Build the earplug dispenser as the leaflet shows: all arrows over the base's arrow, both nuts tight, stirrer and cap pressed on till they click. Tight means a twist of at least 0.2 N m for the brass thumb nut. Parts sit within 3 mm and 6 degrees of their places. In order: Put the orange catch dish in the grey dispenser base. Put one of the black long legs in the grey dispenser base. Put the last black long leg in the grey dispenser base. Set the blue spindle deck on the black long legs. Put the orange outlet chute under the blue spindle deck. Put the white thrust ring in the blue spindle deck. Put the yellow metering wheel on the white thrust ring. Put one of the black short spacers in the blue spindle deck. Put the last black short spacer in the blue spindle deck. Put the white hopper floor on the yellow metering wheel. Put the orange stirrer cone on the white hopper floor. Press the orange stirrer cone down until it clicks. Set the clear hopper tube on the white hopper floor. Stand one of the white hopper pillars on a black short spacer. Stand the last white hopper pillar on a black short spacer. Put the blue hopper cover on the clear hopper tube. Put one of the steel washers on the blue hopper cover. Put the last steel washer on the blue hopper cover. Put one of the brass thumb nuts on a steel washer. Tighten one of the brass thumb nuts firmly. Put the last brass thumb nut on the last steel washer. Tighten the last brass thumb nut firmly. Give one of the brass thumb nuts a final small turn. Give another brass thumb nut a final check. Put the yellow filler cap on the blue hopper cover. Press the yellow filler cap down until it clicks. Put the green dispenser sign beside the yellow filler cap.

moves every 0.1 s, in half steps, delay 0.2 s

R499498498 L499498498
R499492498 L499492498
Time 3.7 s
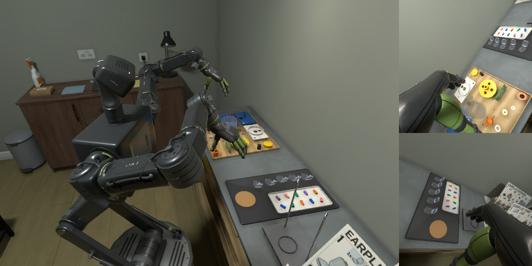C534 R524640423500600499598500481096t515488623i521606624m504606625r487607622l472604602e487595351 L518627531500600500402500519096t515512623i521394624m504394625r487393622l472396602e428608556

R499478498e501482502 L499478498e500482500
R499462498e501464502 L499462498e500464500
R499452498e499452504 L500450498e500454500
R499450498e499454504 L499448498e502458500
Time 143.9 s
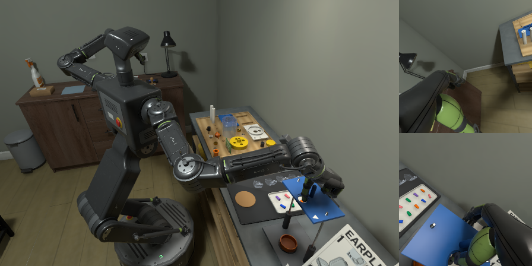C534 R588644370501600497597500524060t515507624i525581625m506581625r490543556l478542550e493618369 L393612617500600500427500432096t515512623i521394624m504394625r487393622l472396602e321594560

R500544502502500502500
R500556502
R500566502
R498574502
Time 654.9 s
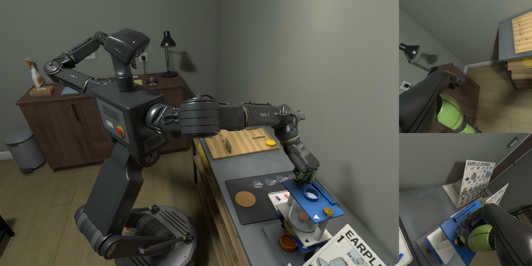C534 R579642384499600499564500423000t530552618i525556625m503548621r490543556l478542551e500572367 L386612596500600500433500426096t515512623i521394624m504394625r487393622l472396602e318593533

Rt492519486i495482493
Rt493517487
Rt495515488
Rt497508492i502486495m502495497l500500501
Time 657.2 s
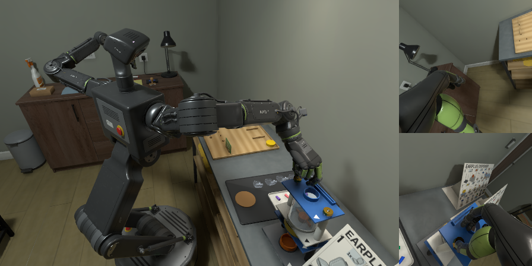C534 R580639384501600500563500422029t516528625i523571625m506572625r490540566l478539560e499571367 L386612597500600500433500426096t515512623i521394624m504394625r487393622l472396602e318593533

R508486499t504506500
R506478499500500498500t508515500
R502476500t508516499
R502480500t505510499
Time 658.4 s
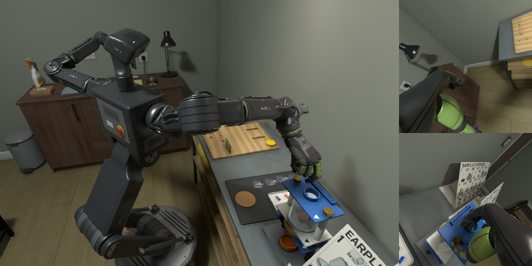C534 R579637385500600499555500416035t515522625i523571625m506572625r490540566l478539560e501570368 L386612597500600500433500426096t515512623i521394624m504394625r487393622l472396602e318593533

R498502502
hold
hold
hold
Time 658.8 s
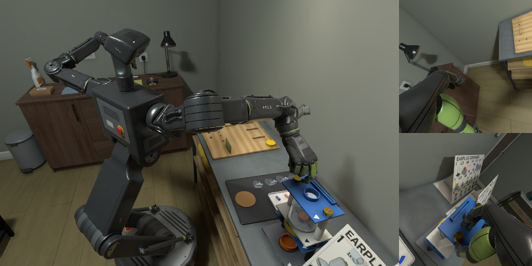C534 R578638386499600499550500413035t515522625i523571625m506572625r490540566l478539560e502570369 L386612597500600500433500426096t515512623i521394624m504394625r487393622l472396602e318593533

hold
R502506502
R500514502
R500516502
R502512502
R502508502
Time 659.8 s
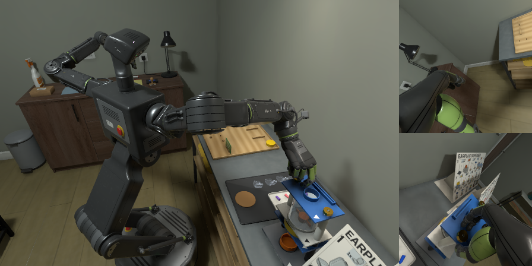C534 R578642386499600499550500414035t515522625i523571625m506572625r490540566l478539560e503571369 L386612597500600500433500426096t515512623i521394624m504394625r487393622l472396602e318593533

hold
Rt500505500i500496501m500495500
hold
Rt500505500i500496500m500495500
Rt500505500i500493500m500495500
Rt500505500i500493500m500495500
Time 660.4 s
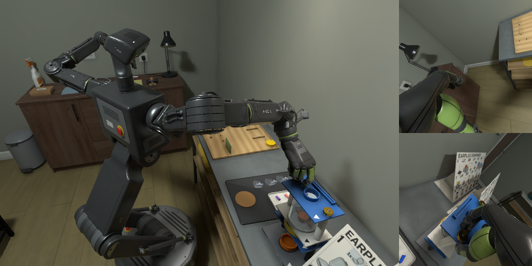C534 R578642386499600499550500414026t515526625i523568626m506567625r490540566l478539560e503571369 L386612597500600500433500426096t515512623i521394624m504394625r487393622l472396602e318593533

Rt500505500m500495500
Rt500500499i500500499m500494500
Rt501509497i499493498m500496498
Rt502523492i498486495m500490495r500500497l501500498
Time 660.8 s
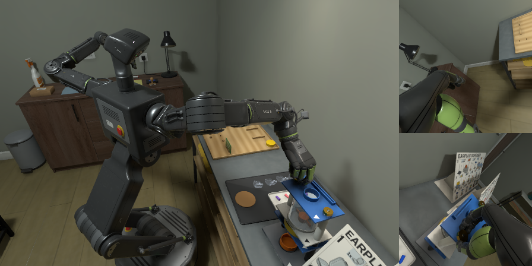C534 R578642386499600499550500414020t515529625i524564626m506563626r490540566l478539560e503571369 L386612597500600500433500426096t515512623i521394624m504394625r487393622l472396602e318593533

Rt503529489i498483494m499488493
Ri498484495l501501497
Rr500500497l501500497
Rm500489495
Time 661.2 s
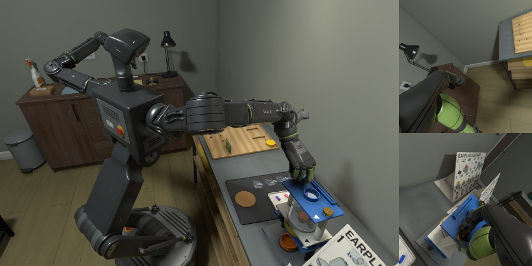C534 R578642386499600499550500414015t515531624i525562625m505561625r490540563l479540557e503571369 L386612597500600500433500426096t515512623i521394624m504394625r487393622l472396602e318593533

Rr500500497l500500498
Rr500500497l500500498
hold
Rr500501497l500501498
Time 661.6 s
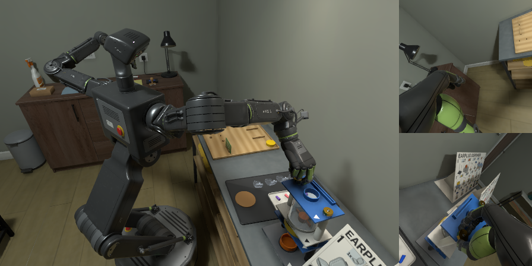C534 R578642386499600499550500414015t515531624i525561626m505561625r490540560l479540554e503571369 L386612597500600500433500426096t515512623i521394624m504394625r487393622l472396602e318593533

hold
R500498500
Ri496485494r500501498l500501498
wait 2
R500498500500512500500r500502499
R500498500500526500500
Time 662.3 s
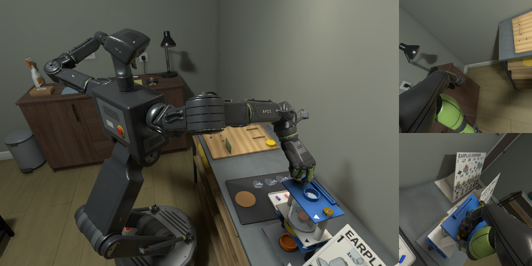C534 R578642386499600499550500414015t515531624i525562626m505561625r490541556l478542551e503571369 L386612597500600500433500426096t515512623i521394624m504394625r487393622l472396602e318593533

R500498500500532500500t504530487i496483493m500487494
R500498500498532500500t506533485i496481492m500485493
R498496500498522500500t508537483i496480492m500483492
Rt510536483
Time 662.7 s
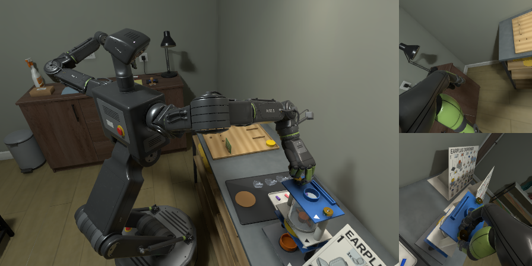C534 R578642386499600500535500406015t512532624i524561625m505562625r490543556l478542551e508572371 L386612597500600500433500426096t515512623i521394624m504394625r487393622l472396602e318593533

hold
Rt511537482
R498498500500502500500t512539480i494479491m499481491
R498498500500510500500t512541478i494478490m499480490
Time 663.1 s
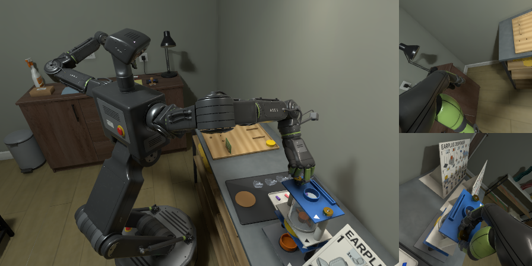C534 R578642386499600499529499404014t511532624i526560625m506562625r490543556l478542551e508572371 L386612597500600500433500426096t515512623i521394624m504394625r487393622l472396602e318593533

R498498500500518502500t513542477i495477489m499479489
R500498500500514500500m500482490
R500498502500506500500
hold
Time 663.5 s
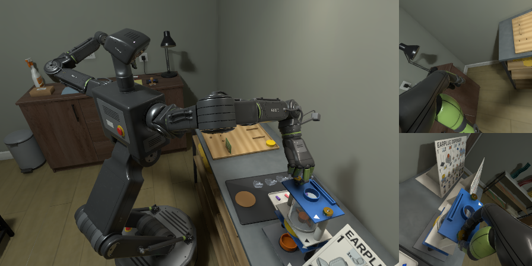C534 R577642385499600499521499402014t513531624i524562626m507560624r490543556l478542551e510573372 L386612597500600500433500426096t515512623i521394624m504394625r487393622l472396602e318593533

hold
R508498503500502500500
R508498503500510500500
R506498503500518498500
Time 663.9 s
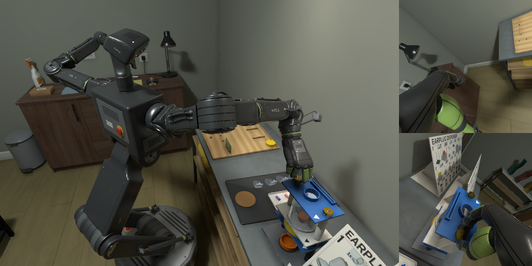C534 R577642385498600499519499402014t515531624i526561625m510560624r490543556l478542551e510573372 L386612597500600500433500426096t515512623i521394624m504394625r487393622l472396602e318593533

R506498503500522498500
R506498503500522498500t512543476i493476489
R506498503500522498500
R506498503502524500500
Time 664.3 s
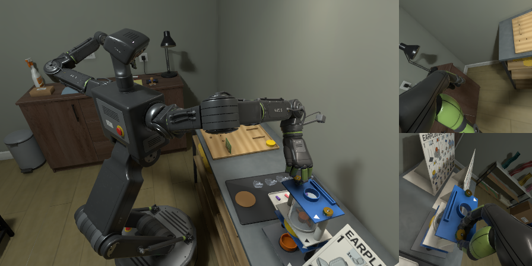C534 R577642385499600499504499400014t512532624i526561625m510561624r490543556l478542551e514574373 L386612597500600500433500426096t515512623i521394624m504394625r487393622l472396602e318593533

R506498503502524500500t515543476m495481490
R504498504500522500500e513496515
R504498504500518498500t518542476m494479489
R504498504500512498500t520543475e507492511
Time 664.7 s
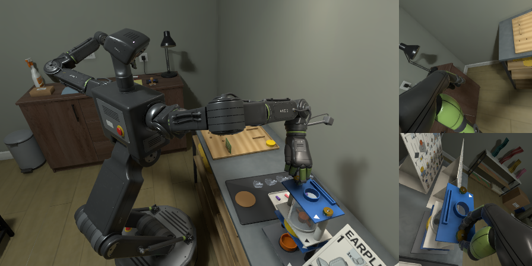C534 R577642385499600500489499401014t509532623i525561625m511562624r490543556l478542551e517575375 L386612597500600500433500426096t515512623i521394624m504394625r487393622l472396602e318593533

R504498504500510500500
R504496502500510500500i494474488m502489495e505490512
R502500502500500500500i494472487m503492497e500500500
hold
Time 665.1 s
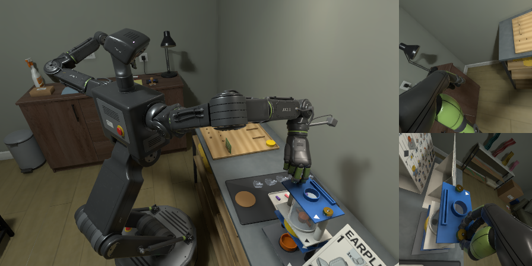C534 R577642386499600499481499402009t510534623i525562626m502555622r490543556l478542551e518574378 L386612597500600500433500426096t515512623i521394624m504394625r487393622l472396602e318593533

Ri492471486m500490495
hold
hold
Rt518540477i495471486m500491495
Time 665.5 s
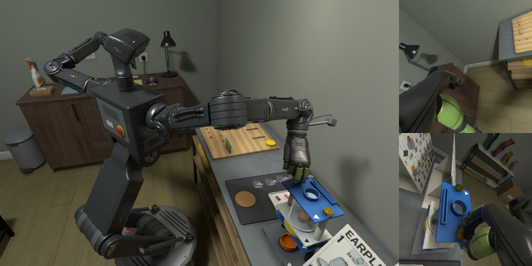C534 R577642386499600499483499402011t512534623i525563626m505556623r490543556l478542551e518574377 L386612597500600500433500426096t515512623i521394624m504394625r487393622l472396602e318593533

Rt510520493i497485495m501496498
Rt500499500i501500500m500501500
Rt500498500i500502500m500503500
Rt500496500i500504500m500504501
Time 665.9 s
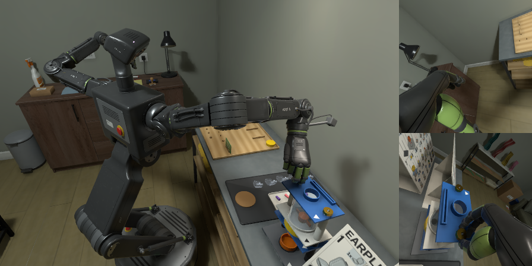C534 R577642386499600499483499402012t512533623i525564626m505556623r490543556l478542551e518574377 L386612597500600500433500426096t515512623i521394624m504394625r487393622l472396602e318593533

R504500500t502489500i500510499m500513501r500498502l500499502
Rt504489501i499508499m501515502r500499504l500499503
Ri499504499m502513501r500497505l501498506
Rt502498501i499499500m502504501r500499506l500499504
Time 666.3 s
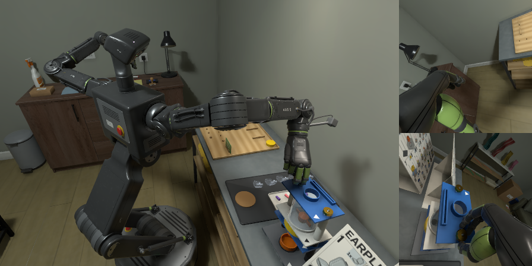C534 R577642386499600499482499402032t513523624i525573626m505567624r490542557l478541552e518574377 L386612597500600500433500426096t515512623i521394624m504394625r487393622l472396602e318593533

Rt501501500l500500503
Rr500500504l500500502
hold
Rt500501500r500500502
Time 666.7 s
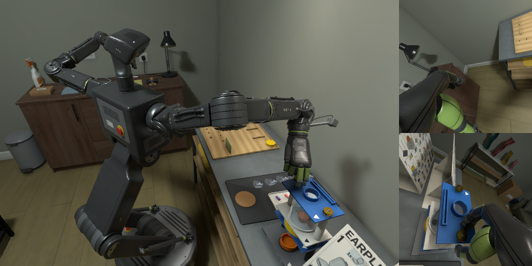C534 R577642386499600499482499402035t515521624i524572626m507572625r490540563l478540557e518574377 L386612597500600500433500426096t515512623i521394624m504394625r487393622l472396602e318593533

Rr500500502l501500501
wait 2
R500494502500492500500l500499501
R500488502500482500500
R500480500500466500500
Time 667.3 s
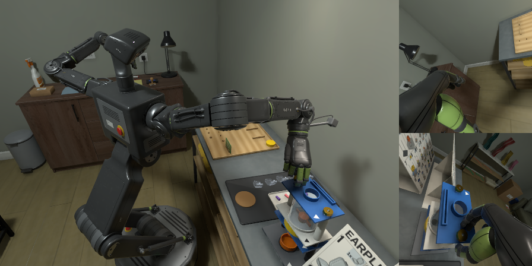C534 R577642386499600499484499401034t515522624i524572626m507572625r490540566l479540559e517574377 L386612597500600500433500426096t515512623i521394624m504394625r487393622l472396602e318593533

R500476500500448500500
R500474500500426500500
R500474502500408502500
R498480500500398502500
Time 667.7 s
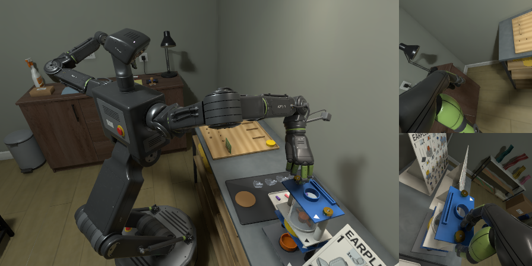C534 R578638386499600499522499402034t515522624i524572626m507572625r490540566l479539559e509570373 L386612597500600500433500426096t515512623i521394624m504394625r487393622l472396602e318593533

R498492500500396500500
R500498500500396500500
R502500500500400502500
R502500500500422500500
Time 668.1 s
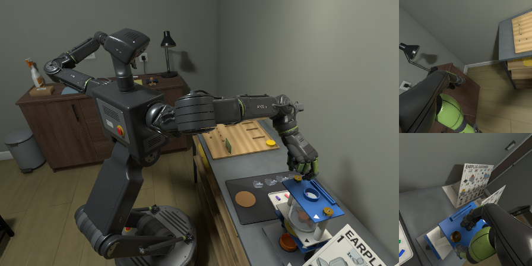C534 R577635386499600499578500438034t515522624i524572626m507572625r490540566l479539559e491572363 L386612597500600500433500426096t515512623i521394624m504394625r487393622l472396602e318593533

R504498502500462498500
R502498502500490500500
hold
hold
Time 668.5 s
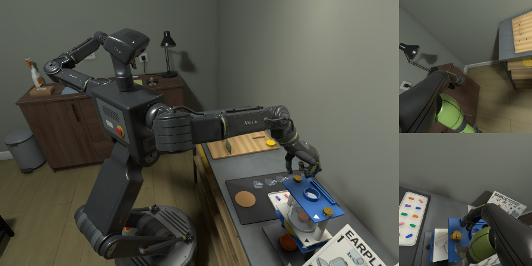C534 R577635386499600499598501478034t515522624i524572626m507572625r490540566l479539559e485577359 L386612597500600500433500426096t515512623i521394624m504394625r487393622l472396602e318593533

Rt500499500i500501500
Rt500493502i499509502m499491495
Rt500481502i496521502m498481481
Rt500472500i494529499m499473462
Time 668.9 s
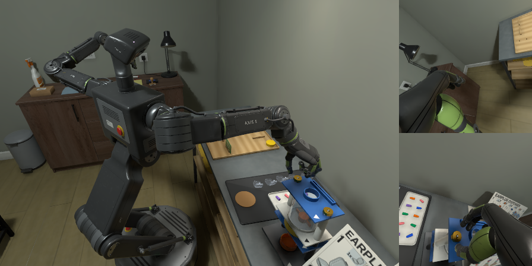C534 R577635386499600499598501478035t515522624i524572626m507571625r490540566l479539559e485577359 L386612597500600500433500426096t515512623i521394624m504394625r487393622l472396602e318593533

Rt501473497i493524496m501481457
Ri495514496
Rm501498489
Rt500497499m500500495
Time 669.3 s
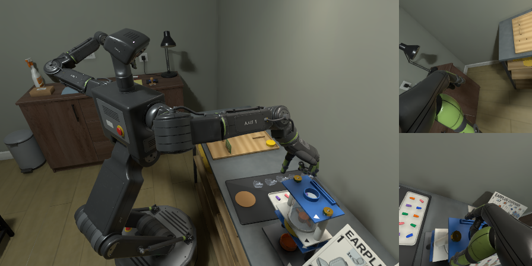C534 R577635386499600499598501478065t515493625i517602625m506543583r490540566l479539559e485577359 L386612597500600500433500426096t515512623i521394624m504394625r487393622l472396602e318593533

hold
hold
R507500515t499515502i499490502
R515502529500498500500t500517502i500489502
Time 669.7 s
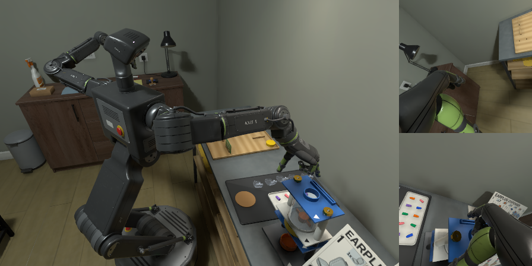C534 R577635386499600499598501478071t515488623i516606624m506543574r490540566l479539559e485577359 L386612597500600500433500426096t515512623i521394624m504394625r487393622l472396602e318593533

R518506544500496500500t500515501i500488501
R519508556500492500500t500510500i500489500
R521518570500486500500t500502500i500490500
R520526582498478498500t500504500i500496500
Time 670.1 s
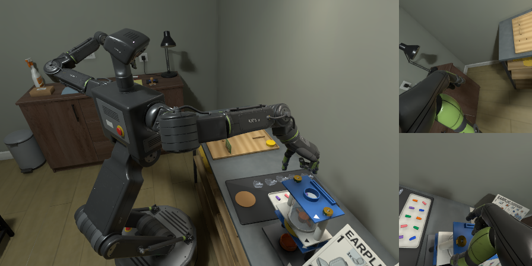C534 R581636394499600499598501481047t515505625i515591626m506543574r490540566l479539559e492577361 L386612597500600500433500426096t515512623i521394624m504394625r487393622l472396602e318593533

R517534593498472498500t500500499i500501500
R515540597498468498500t500508500i500496500r500500499
R515542599498468498500t500501500i500498500r499500500
R513542599498466498500t500508500i500491500m500500499r500500499l500500499
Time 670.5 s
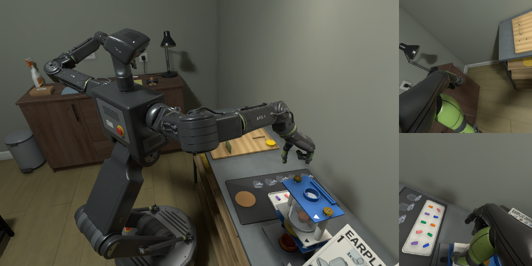C534 R584642410500600497600500497042t515508624i515587626m506543574r490540566l479539559e504581363 L386612597500600500433500426096t515512623i521394624m504394625r487393622l472396602e318593533

R513542597498466498500t500498500i500500499m500500501r499500500l501500500
R513542597498466496500i500501500r500500501
R515544599498466496500m500500501r500500501l500500501
R513542597498466498500
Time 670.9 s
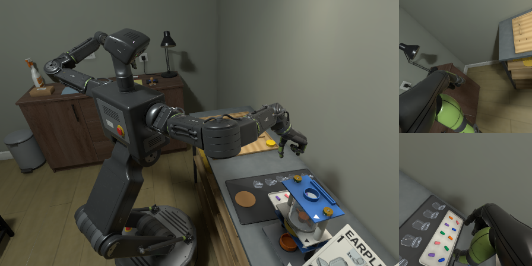C534 R587652431502600496597499523035t515512625i515581625m506543574r490540566l479539559e518591368 L386612597500600500433500426096t515512623i521394624m504394625r487393622l472396602e318593533

R513542597498468498500
R513542597498468498500
R513542597498466498500
R513542595498466496500
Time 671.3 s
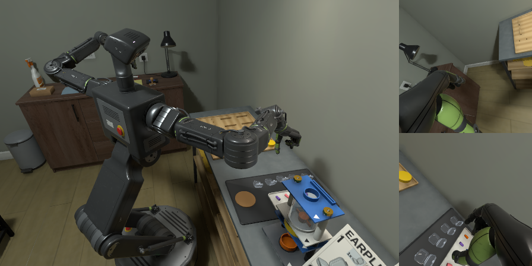C534 R590661452504600494589499546039t515509625i515584626m506543575r490540567l478539560e531608378 L386612597500600500433500426096t515512623i521394624m504394625r487393622l472396602e318593533

R515542595498466496500
R513542595498466498500
R513542597498466498500
R513542595500468496500
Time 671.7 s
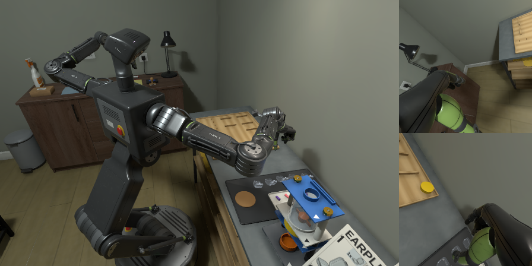C534 R593671473507600494574499568039t515509625i515584626m506543575r490540567l478539560e540627393 L386612597500600500433500426096t515512623i521394624m504394625r487393622l472396602e318593533

R513542595500468496500
R513542593498466498500
R513542595498466498500e511526595
R513542593500468496500
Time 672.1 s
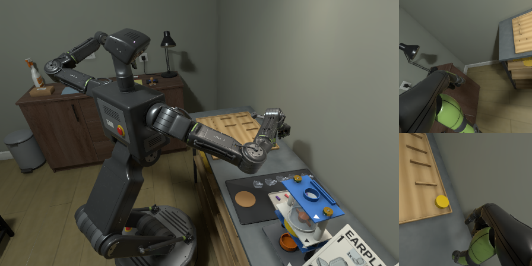C534 R596680494510599494555499584039t515509625i515584626m506543575r490540567l478539560e544638412 L386612597500600500433500426096t515512623i521394624m504394625r487393622l472396602e318593533

R512538585500470496500
R509536575498472498500
R510532559500478498500
R508530545500484498500
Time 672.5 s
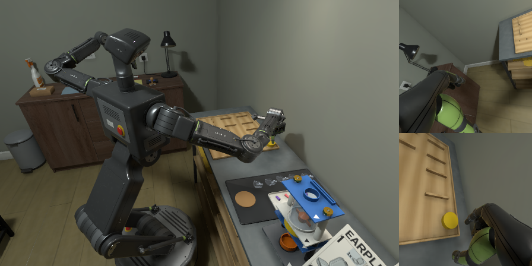C534 R599689514512599495533500594039t515509625i515584626m506543575r490540567l478539560e544641433 L386613597500600500433500426096t515512623i521394624m504394625r487393622l472396602e318593533

R507526527500490498500
R503520514
R502512502
R500504498
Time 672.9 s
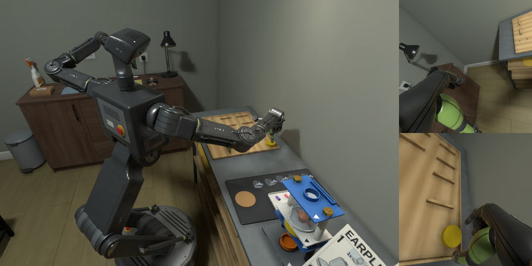C534 R601696523513599496522501597039t515509625i515584626m506543575r490540567l478539560e542642444 L386613597500600500433500426096t515512623i521394624m504394625r487393622l472396602e318593533

hold
R500498498
R500500498
R500506498
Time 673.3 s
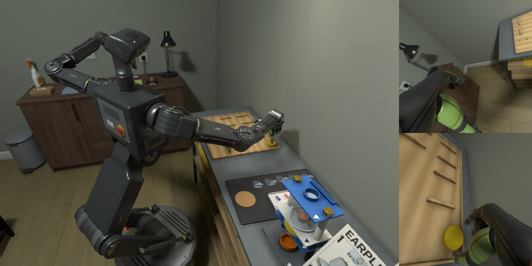C534 R601697523514599496523501597039t515509625i515584626m506543575r490540567l478539560e542642445 L386613597500600500433500426096t515512623i521394624m504394625r487393622l472396602e318593533

R500518498500498500500
R500526498
R498528498
R498524498
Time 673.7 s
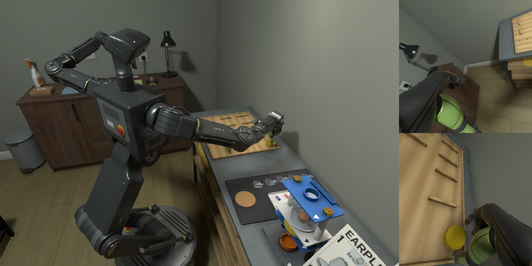C534 R601701523513599496522501598039t515509625i515584626m506543575r490540567l478539560e541644446 L386613597500600500433500426096t515512623i521394624m504394625r487393622l472396602e318593533

R500516498
R500508498
hold
hold
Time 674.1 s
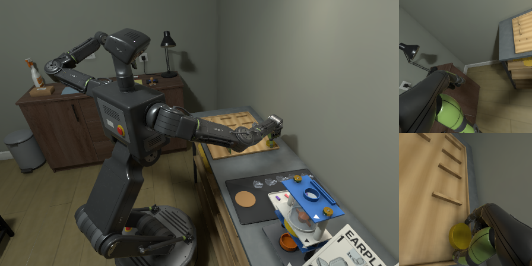C534 R601705523514599496522501598039t515509625i515584626m506543575r490540567l478539560e540645447 L386613597500600500433500426096t515512623i521394624m504394625r487393622l472396602e318593533

hold
hold
hold
R500498496
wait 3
Rt500505500i500496500
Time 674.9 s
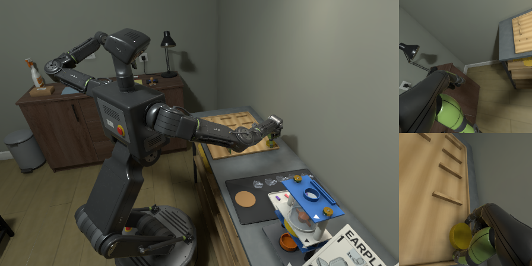C534 R601705523514599496522501598039t515510625i515584626m506543575r490540567l478539560e540645447 L386613597500600500433500426096t515512623i521394624m504394625r487393622l472396602e318593533

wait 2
Rt500504500i500495500
hold
Rt500498500i500495500
Rt500504499i500496499m500500499r500500499l501500499
Rt501510499i501491499m500500497r500500497l501500498
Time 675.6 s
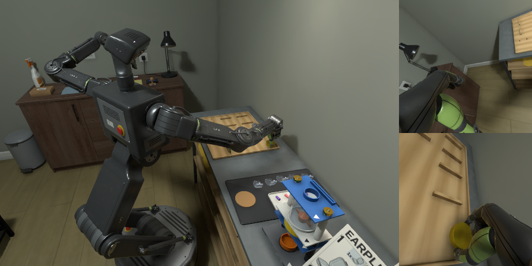C534 R601705523514599496522501598032t515515625i515579626m506543575r490540567l478539560e540645447 L386613597500600500433500426096t515512623i521394624m504394625r487393622l472396602e318593533

Rt501517498i501488498l501500497
Rt501515498m500500497r500500497
Rt500516498i501485498m500500497r500500497l501500497
Rm500500497r500500497
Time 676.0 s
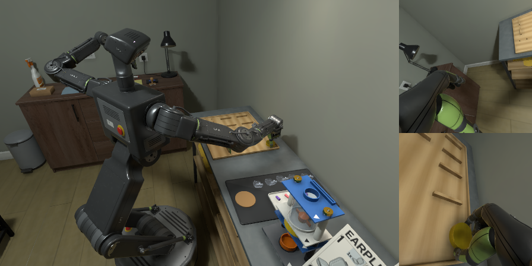C534 R601705523514599496522501598029t515516624i515578625m506543572r490540564l479539557e540645447 L386613597500600500433500426096t515512623i521394624m504394625r487393622l472396602e318593533

Rm500500497r500500497l501501498
Rm500500497r500500497l500500498
hold
R498494498m500500497r500501497l500500498
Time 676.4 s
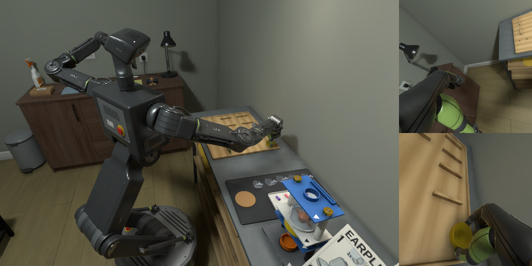C534 R601705523514599496522501598029t515517625i515578625m506543567r490540560l479539554e540645447 L386613597500600500433500426096t515512623i521394624m504394625r487393622l472396602e318593533

R498488498
R498484496t502515497m500500497l500501498
R498484496
R498484496m500501498r499501499l500501499
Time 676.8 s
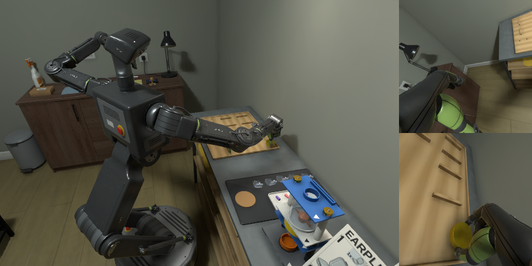C534 R600703523514599496522501598029t515517625i515578625m506543565r490541558l479540552e541645446 L386613597500600500433500426096t515512623i521394624m504394625r487393622l472396602e318593533

R496484496
R498486498
Rt500514498r500501499l500501499
hold
